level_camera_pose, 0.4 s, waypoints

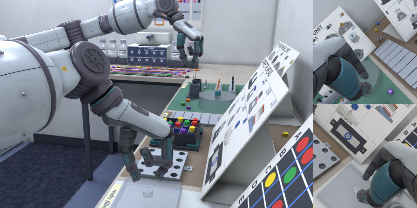R -16 326 561, 2 100 1, 100 -2 4, 13, tips 21 34 153, 23 82 155, 9 54 92. L 135 206 1244, -1 100 0, -87 -1 49, 1, tips 21 -42 153, 24 -73 155, 9 -55 93. Camera 407, 0 30 95, 100 0 0
R496581390502600501600498504013t500500500i500500500m500500500 L534552561499600500413499549001t500500500i500500500m500500500

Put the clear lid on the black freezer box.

R496590390502600500600498505013 L534552561499600500413499549002
